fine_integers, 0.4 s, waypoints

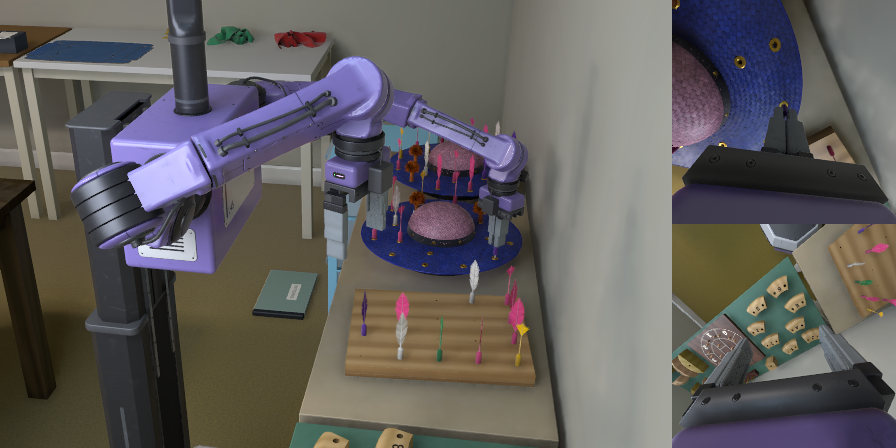R 403 -331 439, 0 0 -100, 39 92 0, 94. L 629 342 99, 0 0 -100, 74 -67 0, 6. Base. Camera 546 -1324 965, -15 88 -45, 98 17 0
40264,-33142,43906,6220,30790,10,9400,62891,34161,9941,28702,12714,-41,601,0,0,0

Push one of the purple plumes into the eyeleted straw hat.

40249,-33170,43904,6219,30788,8,9400,62849,34138,8417,28696,12711,-12,0,-1,-2,-3
